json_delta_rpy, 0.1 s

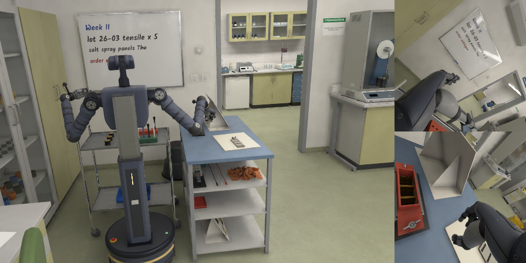R 317 -624 990, 0 0 -100, 59 -81 0, 21, tips 14 22 125, 15 72 125, 6 44 73, -10 40 66, -21 39 58. L 508 327 1280, 36 -93 8, -93 -35 4, 96, tips 15 12 123, 21 -106 124, 4 -106 125, -13 -107 122, -28 -104 102. Base. Camera -1978 -177 1661, 94 -14 -31, -16 -99 -4

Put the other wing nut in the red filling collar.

{"right": {"position": {"x": -13.0, "y": -17.6, "z": -0.2}, "rotation": {"roll": 0.1, "pitch": 0.1, "yaw": -7.2}, "little": {"little_x": 0.0, "little_y": -0.1, "little_z": 1.0}}}
